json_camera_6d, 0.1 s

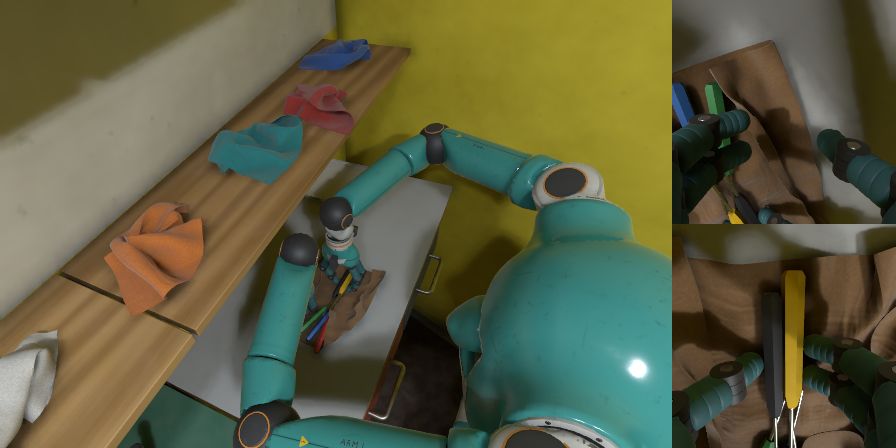R 20 145 1008, 8 71 70, 91 23 -34, 25, tips 0 -23 145, 12 20 147, -12 19 147. L -98 172 919, -14 51 85, -66 -68 31, 44, tips 0 31 146, 12 -30 147, -12 -30 146. Base. Camera 1659, -7 -70 -71
{"right": {"position": [0.020, 0.145, 1.008], "rotation": [0.399, -0.666, 0.631, 0.914, 0.229, -0.336], "gripper": 0.025, "thumb": [0.000, -0.023, 0.145], "index": [0.012, 0.020, 0.147], "middle": [-0.012, 0.019, 0.147]}, "left": {"position": [-0.098, 0.172, 0.919], "rotation": [-0.737, 0.518, -0.435, -0.662, -0.684, 0.307], "gripper": 0.044, "thumb": [0.000, 0.031, 0.146], "index": [0.012, -0.030, 0.147], "middle": [-0.012, -0.030, 0.146]}, "base": [0.000, 0.000, 0.000]}

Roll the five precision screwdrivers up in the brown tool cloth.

{"right": {"position": [0.020, 0.145, 1.008], "rotation": [0.398, -0.666, 0.631, 0.914, 0.229, -0.336], "gripper": 0.024, "thumb": [0.000, -0.023, 0.145], "index": [0.012, 0.021, 0.146], "middle": [-0.012, 0.014, 0.147]}, "left": {"position": [-0.098, 0.172, 0.919], "rotation": [-0.737, 0.518, -0.435, -0.662, -0.684, 0.307], "gripper": 0.044, "thumb": [0.000, 0.032, 0.146], "index": [0.012, -0.030, 0.146], "middle": [-0.012, -0.030, 0.146]}, "base": [0.000, 0.000, 0.000]}
